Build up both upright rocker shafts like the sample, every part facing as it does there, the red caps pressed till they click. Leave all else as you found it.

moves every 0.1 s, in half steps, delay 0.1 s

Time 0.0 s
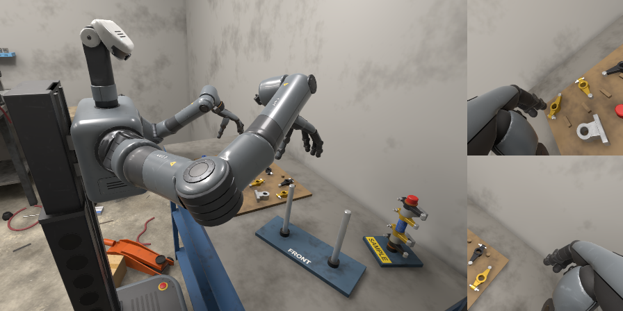C527 R551583426501600500591499541096t517487622i529606624m506607625r482607621e493561338 L501615541500600501409501459096t517513622i529394623m506393625r482393621e406619543

hold
R500494500 L500494500
R500482500e500482500 L500482500e500482500
R500466500e500464500 L500466500e498464500
R498452500e500454500 L498452500e500454500
R498446500e502454502 L498446500e504454502
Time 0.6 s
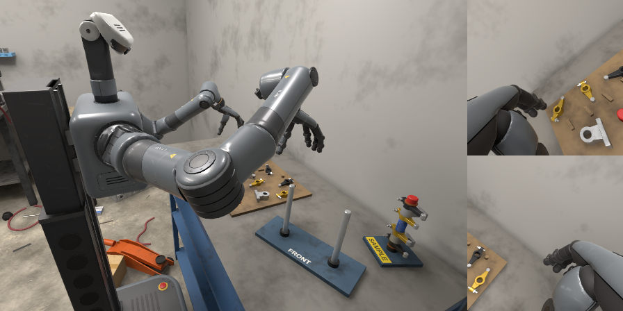C527 R551577426501600500591499540096t517487622i529606624m506607625r482607621e493557338 L501609541500600501409501459096t517513622i529394623m506393625r482393621e406616543

R500450500e502458502 L500450500e504456500
R500456500e500458500 L500458500e500458500
R500462500e500458500 L500462500e498460500
R500470500e498460498 L500468500e494462499
R498484500e498474498 Le494476497
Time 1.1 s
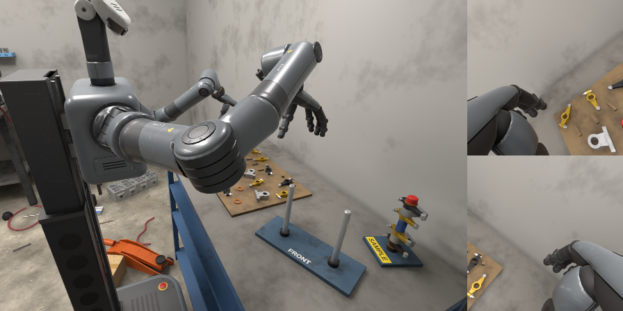C527 R551565426501600500591499540096t517487622i529606624m506607625r482607621e493545338 L501597541500600501409501459096t517513622i529394623m506393625r482393621e406604544

hold
hold
R502500500
hold
L498496500
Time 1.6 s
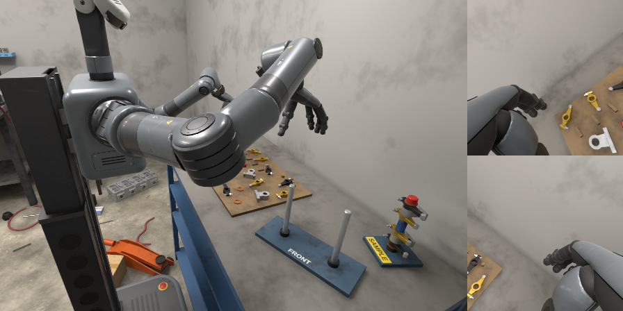C527 R551564426501600500591499540096t517487622i529606623m506607625r482607621e493542338 L501596541500600501409501459096t517513622i529394623m506393625r482393621e405601543

L494486497496496500500
L491472493490492497500
L483452488482486496500e512496501
L475434485477482493500e508480515
L473428485477482493500e497466528
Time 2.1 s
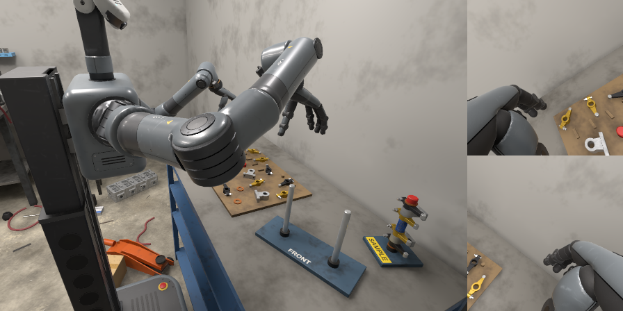C527 R551564426501600500591499540096t517487622i529606623m506607625r482607621e493542338 L499589539503600491412499452096t517513622i529394623m506393625r482393621e407600543

L475434485479482494500e491460531
L481452488483486494500e489468523
L489470493488492497500e492480515
L494486497494496497500e495490508
hold
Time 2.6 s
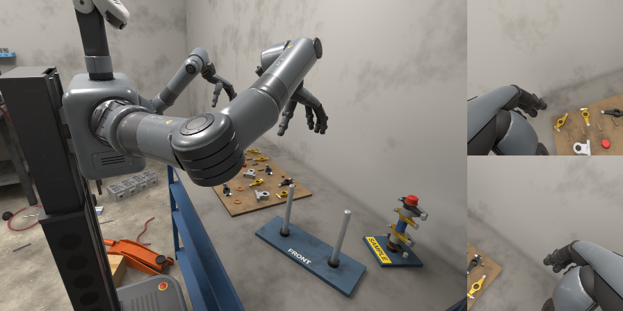C527 R550564426501600500591499541096t517487622i529606623m506607625r482607621e493542338 L494575535511597477418495442096t517513622i529394623m506393625r482393621e405592549

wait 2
L500500500
Lm500512501r501507501
Lm500543489r503532498
Li500501500m500558465r505561475
Lm500543456r504555450
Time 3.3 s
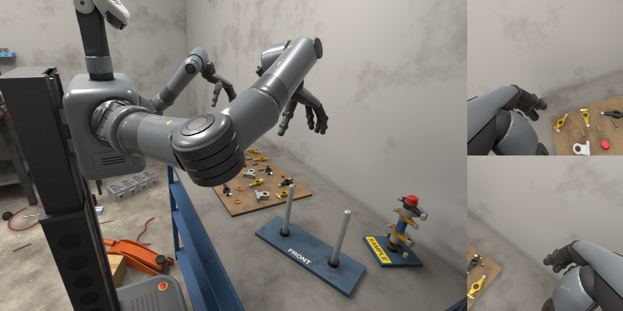C527 R551564426501600500591499540096t517487622i529606623m506607625r482607621e493542338 L494575535511597476419495442094t517513622i529394623m506412624r483405622e405592550

Lm500519467r502530454
hold
Lm500502493r500502492
Lm500501495r500500495
Lr500499496 B500500496
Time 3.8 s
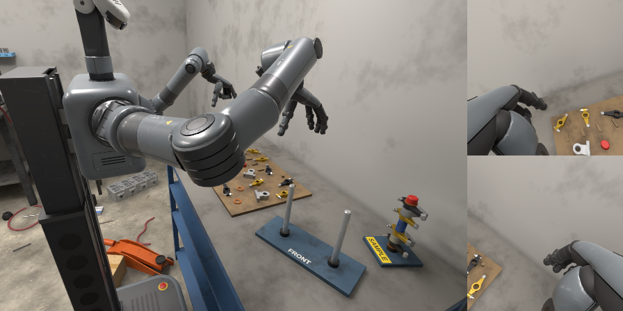C527 R551564426501600500591499540096t517487622i529606623m506607625r482607621e493542338 L494575535511597476419495442071t517513622i529395624m506456578r487461571e405592550

B498500483
B496500464
R499498494 L501498494 B495500448
B494500441
R500500494 B494500444
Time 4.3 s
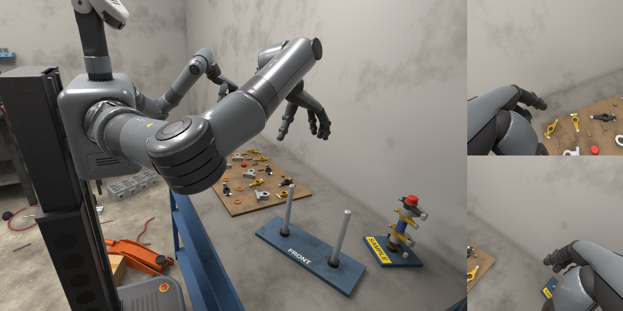C527 R548564412501600500595500532096t517487622i529606623m506607625r482607621e483542330 L502575526509596475414495450071t517513622i529395624m506456575r487460567e415592548

L500500500 B496500456
B498500475
R501500508 L501502508
R503500508 L499502508 B500500502
B500500501
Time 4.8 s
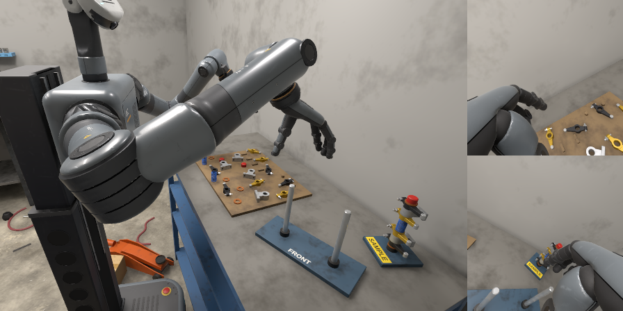C527 R543564390501600500598499519096t517487622i529606623m506607625r482607621e466542318 L512575510505597475408495462071t517513622i529395624m506456575r487460567e429592544

B499500497
B499500493
R498500498 B499500491
B499500489
B499500489
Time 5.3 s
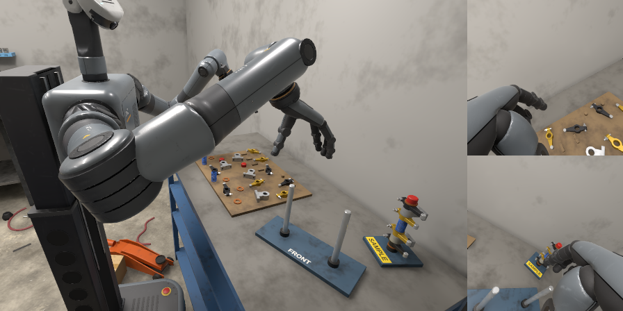C527 R542564389501600500598499518096t517487622i529606623m506607625r482607621e465542318 L512575509505597474407495463071t517513622i529395624m506456575r487460567e430592544

B499500488
B499500487
B499500486
B499500485
B498500485
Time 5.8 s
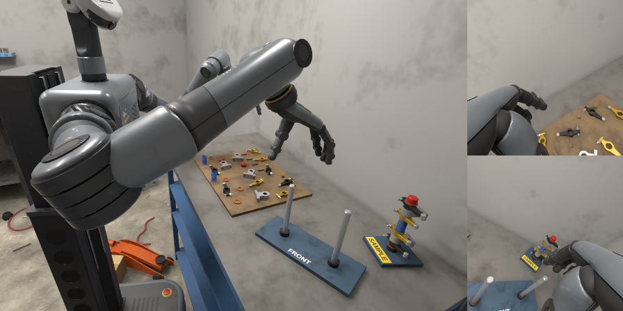C527 R539564382501600500599499513096t517487622i529606623m506607625r482607621e460542314 L516575503504597474406495467071t517513622i529395624m506456575r487460567e434592542

B498500484
B498500483
B498500483
B498500483
B498500483
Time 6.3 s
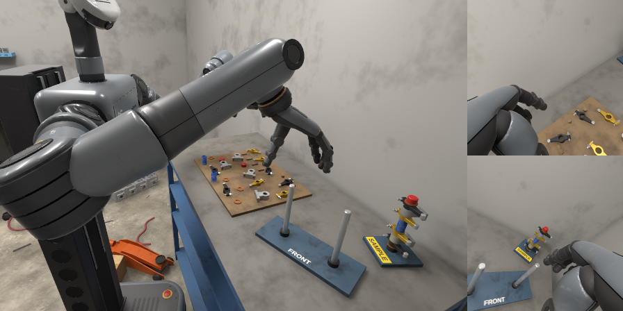C527 R535564373501600500600499507096t517487622i529606623m506607625r482607621e451542310 L519575496502597474404495473071t517513622i529395624m506456575r487460567e440592539

B499500482
B499500482
B498500482
B498500483
B498500483
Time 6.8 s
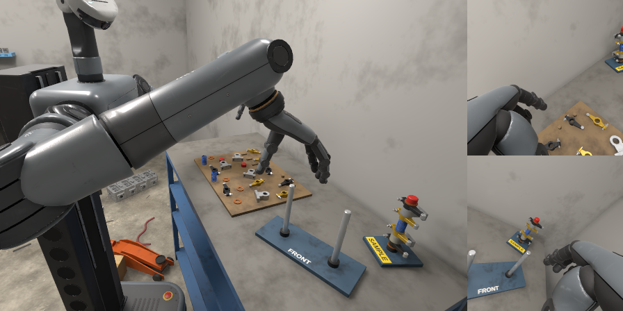C527 R531564364501600500600499501096t517487622i529606623m506607625r482607621e443542307 L522575487501597474402495480071t517513622i529395624m506456575r487460567e447592536

B498500484
B498500485
B499500486
B499500486
B499500487
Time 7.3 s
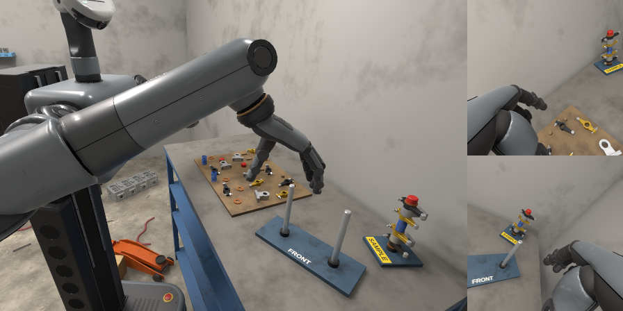C527 R525564356501600500600499495096t517487622i529606623m506607625r482607621e434542304 L525575479499597474401495486071t517513622i529395624m506456575r487460567e452592532

B499500489
B499500490
B499500492
B499500493
B499500494
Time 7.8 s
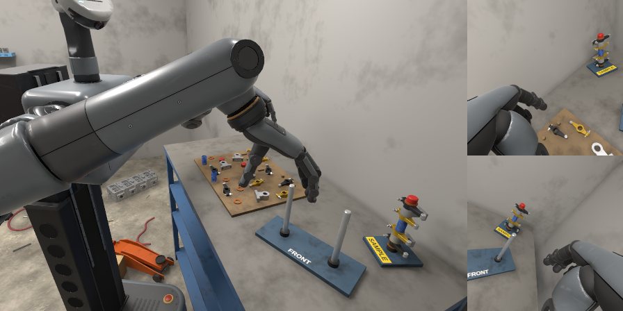C527 R522564350501600500600499490096t517487622i529606623m506607625r482607621e429542303 L526575474498597474401495490071t517513622i529395624m506456575r487460567e456592530

B499500495
hold
B500500499
hold
hold
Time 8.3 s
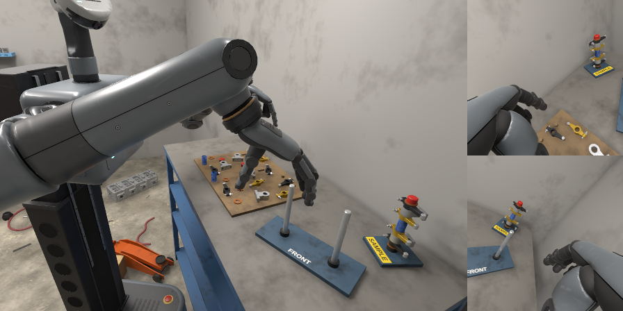C527 R520564349501600500599499489096t517487622i529606623m506607625r482607621e426542302 L526575472498597474401495491071t517513622i529395624m506456575r487460567e457592529

hold
hold
hold
hold
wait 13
B499500497
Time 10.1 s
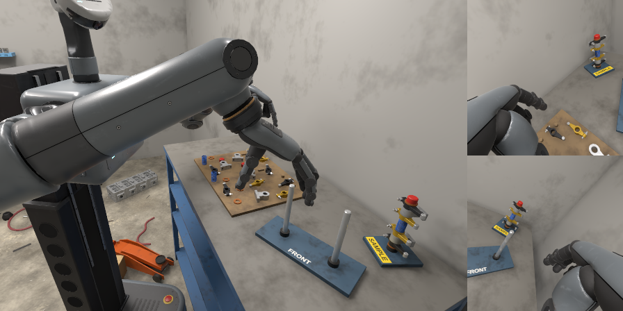C527 R520564349501600500599499489096t517487622i529606623m506607625r482607621e426542302 L526575472498597474401495491071t517513622i529395624m506456575r487460567e457592529

B497500487
B494500469
R497498497 L498498496 B491500451
R495498494 B488501438
R493500492 B487501433
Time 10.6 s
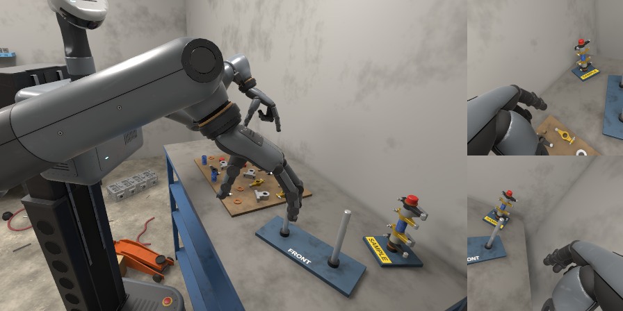C527 R509564337500600499598500479096t517487622i529606623m506607625r482607621e414542300 L528576459495596474400495501071t517513622i529395624m506456575r487460567e462592524

L496498498 B487501433
B488501439
B490501449
B492500462
R503500503 B496500480
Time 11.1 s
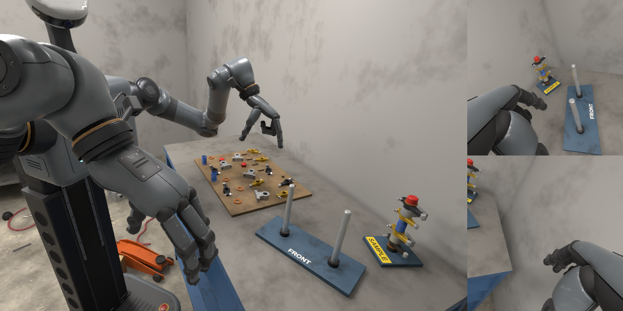C527 R478564313501600500591499457096t517487622i529606623m506607625r482607621e376542300 L524575428489597476403495524071t517513622i529395624m506456575r487460567e477592506

L503502503
R507500504 L504502504
L504502504
hold
hold
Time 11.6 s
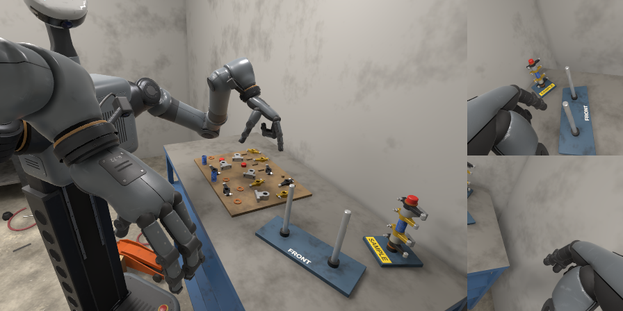C527 R476564312500600500590499456096t517487622i529606623m506607625r482607621e372542300 L524576426489597476403495526071t517513622i529395624m506456575r487460567e478592503

hold
hold
hold
E502500
E518500
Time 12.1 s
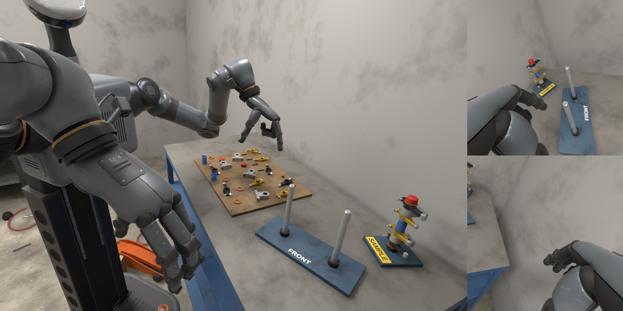C527 R476564312500600500590499456096t517487622i529606623m506607625r482607621e372542300 L524575426489597476403495526071t517513622i529395624m506456575r487460567e478592503

E547500
E581499
E609499
E621499
E616499
